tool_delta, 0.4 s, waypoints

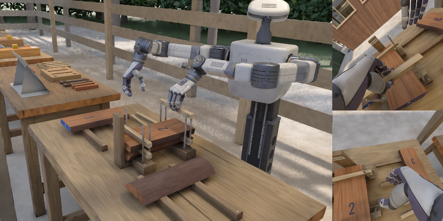R -129 427 1374, 35 86 -37, -92 38 2, 56, tips 15 11 124, 21 83 125, 4 82 125, -12 83 122, -27 85 110. L 57 475 1309, -8 100 2, 84 6 53, 15, tips 15 -31 124, 21 -62 125, 4 -61 125, -12 -60 121, -28 -59 109. Base. Camera 688, 1 35 94, 100 -3 0

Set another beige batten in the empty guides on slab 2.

R500500500500500500501t500500500i500500500m500500500r500499500l500500500 L497503557500500500485t499484495i500509497m500505498r500503499l500499500 B500500500
